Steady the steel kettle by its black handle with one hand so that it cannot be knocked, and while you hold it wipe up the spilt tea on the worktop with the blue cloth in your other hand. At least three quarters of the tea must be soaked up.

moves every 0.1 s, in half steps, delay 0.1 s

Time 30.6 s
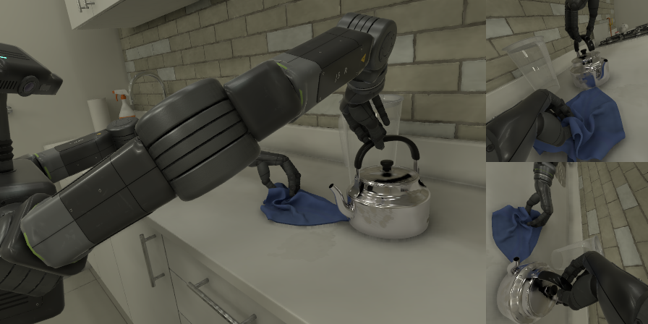C517 R558539409543590507485500599020t516528624i521563625m505563625r488559622l472559609e487512333 L517576443530589466405531496022t515471625i522436626m503433626r487436622l472434609e407538491

Ri500505500m500504500r500509500l500509500 Lt500501500i500498500r500496500l501496500
Rt499499500i500503500l500509500
hold
Rt500499500i500502500m500502500r500503500l500504500 L497496500t500502500i500498500m500497500r500497500l500497500
R493488499t500493500i500507500m500508500r500508500l500508500 L496486499t500508500i500492500m500492500r500492500l500492500
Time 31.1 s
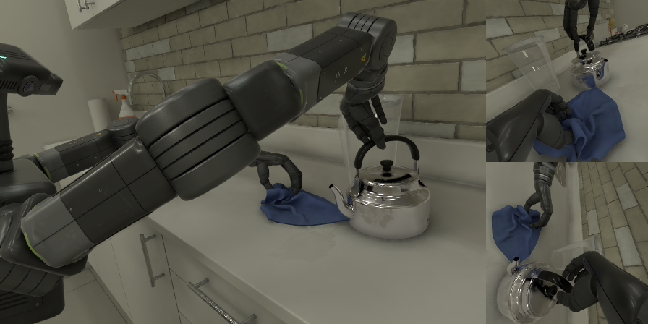C517 R558539409543590507484500599028t515525624i521568626m505568625r488568622l472570609e487512333 L517576443530589466405531496028t515474625i521432625m504432625r487431622l473429609e407538491

R486476498t500488500i500513500m500513500r500513500l501510500 L493472499t500514500i500487500m500487500r500487500l500490500
R477460496t500486500i500514500m500514500r500514500l500514500 L489450501t500514500i500486500m500487500r500487500l500489500
R468450494t500500499i500499500m500499500r500499500l500501500 L483436501t500500499i500501500m500501500r500501500l500500499
R459440486t500499500i500500499m499500500r500501500l500502500 L473426501t500501500i499500500m501500500r500499500l500498500
R450438479t500495500i500505500m500505500r500505500l500505500 L462426502t500505500i500495500m500495500r500495500l500493500
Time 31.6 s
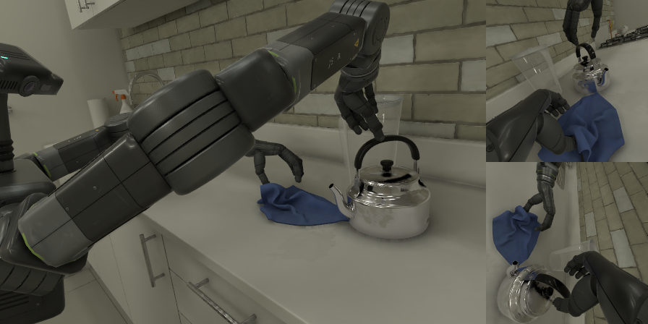C517 R552529407543590507484500599047t515516624i521577626m504578625r488578622l472580609e484508331 L514564443530589466405531496048t515485624i521422625m504422626r487421622l473420609e405531493

R442438469t500487500i500514500m500514500r500514500l500510499 L443424502t500513500i500487500m500486500r500487500l500486499
R436440464t500483500i500517500m500517500r500516500l500512497 L425428502t500517500i500483500m500483500r500484500l500486496
R433438462t500482500i500517500m500517500r500515499l500512495 L414428503t500518499i500486500m500483499r500486500l500487494
R435442466t500484498i500512499m500516500r500515499l500513494 L415432504t500516499i500486499m500485500r500488500l500491496e437454528
R449454473i500509498m500510500 L434448504i500491499m500490500r500491500l499492496
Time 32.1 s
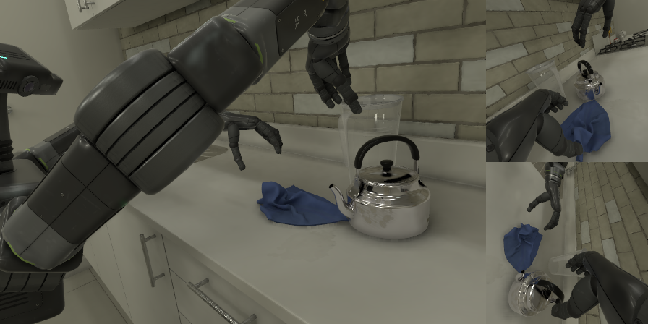C517 R538515399543590507484500599090t515495624i521600626m504599625r488598622l472597606e477504321 L498547444531589466405531496090t515506624i521401626m504401625r487402622l473402605e391519500

R466470482r500506500l500504498 L456466502i500495499m500495500r500493500
R484484491l500502499 L479484500
R494494498
L497496500
hold
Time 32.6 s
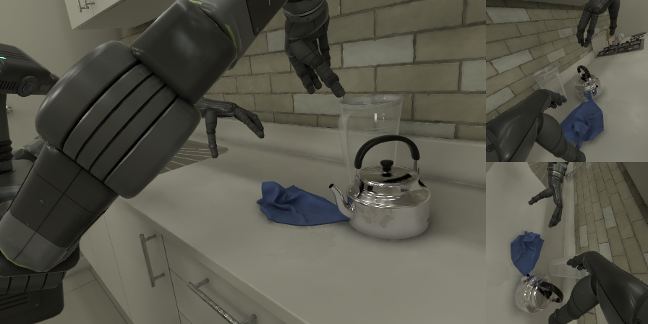C517 R533510396543590507485500599096t515488623i521603625m504606625r487607622l472604602e475504319 L491541444530589466405531496096t515512623i521395624m504394625r487393622l472395602e386517502

hold
hold
hold
hold
hold
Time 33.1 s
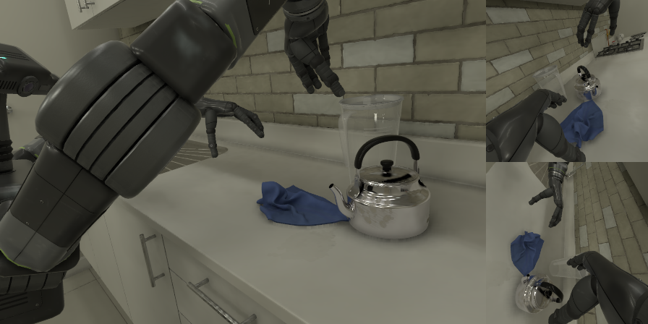C517 R533510396543590507484500599096t515488623i521603625m504606625r487607622l472604602e475503319 L491541444530589466405531496096t515512623i521394624m504394625r487393622l472395602e386517502

hold
hold
hold
hold
hold
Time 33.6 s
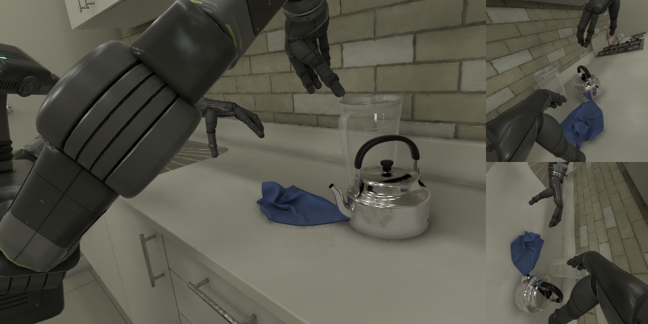C517 R533510396543590507484500599096t515488623i521603625m504606625r487607622l472604602e475503319 L491541444530589466405531496096t515512623i521394624m504394625r487393622l472395602e386517502

hold
hold
hold
hold
hold
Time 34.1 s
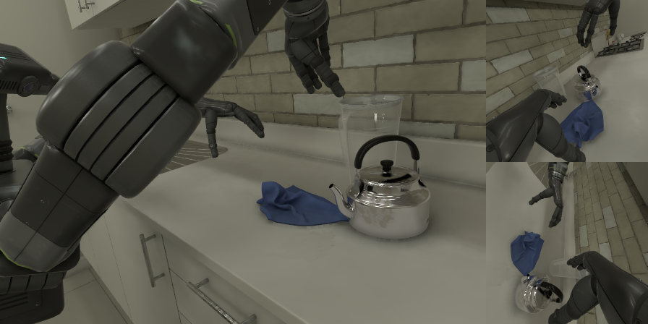C517 R533510396543590507484500599096t515488623i521603625m504606625r487607622l472604602e475503319 L491541444530589466405531496096t515512623i521394624m504394625r487393622l472395602e386517502

hold
hold
hold
hold
hold
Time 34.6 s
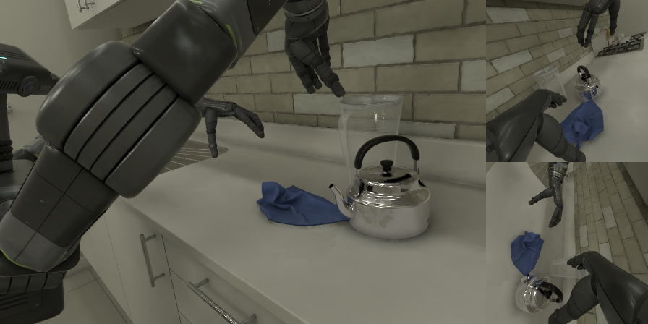C517 R533510396543590507484500599096t515488623i521603625m504606625r487607622l472604602e475503319 L491541444530589466405531496096t515512623i521394624m504394625r487393622l472395602e386517502

hold
Ri500502499
hold
hold
hold
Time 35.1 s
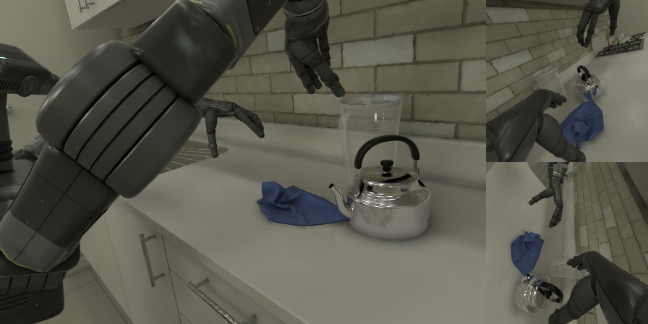C517 R533510396543590507484500599096t515488623i521601626m504606625r487607622l472604602e475503319 L491541444530589466405531496096t515512623i521394624m504394625r487393622l472395602e386517502

hold
hold
hold
hold
hold
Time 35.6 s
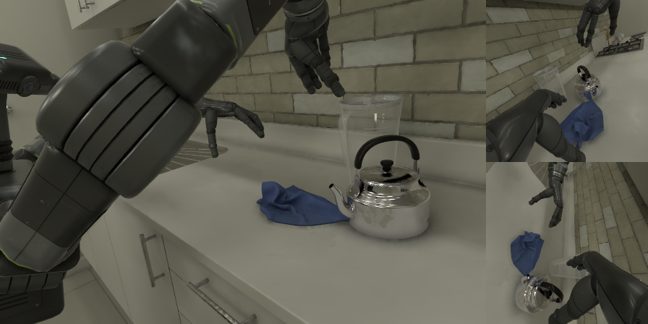C517 R533510396543590507484500599096t515488623i521601626m504606625r487607622l472604602e475503319 L491541444530589466405531496096t515512623i521394624m504394625r487393622l472395602e386517502

done
